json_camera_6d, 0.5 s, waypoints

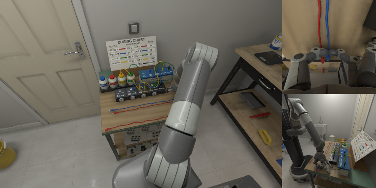R 298 34 1123, 14 60 79, -20 -76 62, 0, tips 0 -14 158, 30 121 161, 0 8 160, -30 109 170. Base. Head -28 50. Camera 1664, 0 -64 -77
{"arm": {"position": [0.298, 0.034, 1.123], "rotation": [-0.970, 0.243, -0.006, -0.195, -0.763, 0.616], "gripper": 0.000, "thumb": [0.000, -0.014, 0.158], "index": [0.030, 0.121, 0.161], "middle": [0.000, 0.008, 0.160], "ring": [-0.030, 0.109, 0.170]}, "base": [0.000, 0.000, 0.000], "head": [-0.480, 0.878]}

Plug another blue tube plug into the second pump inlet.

{"arm": {"position": [0.297, 0.037, 1.124], "rotation": [-0.968, 0.251, -0.011, -0.202, -0.753, 0.627], "gripper": 0.000, "thumb": [0.000, 0.002, 0.148], "index": [0.030, 0.108, 0.170], "middle": [0.000, -0.016, 0.142], "ring": [-0.030, 0.110, 0.169]}, "base": [0.000, 0.000, 0.000], "head": [-0.480, 0.878]}
